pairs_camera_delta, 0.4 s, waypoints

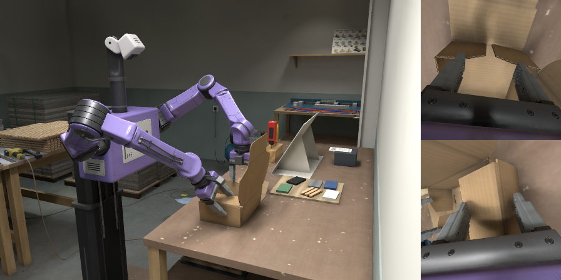R 52 220 1207, 59 65 47, -33 73 -60, 70. L 133 164 1400, 4 97 22, 89 7 -45, 78. Base. Camera 574, -1 -97 -23

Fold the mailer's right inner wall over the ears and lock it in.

R: position x=+5 y=+25 z=+8 rotation rx=-17.3 ry=-1.4 rz=+7.7 grip=-7 | L: position x=+3 y=+12 z=+3 rotation rx=+0.4 ry=-0.3 rz=+1.3 grip=+1 | base forward=+0 left=+0 turn_left=+0.0
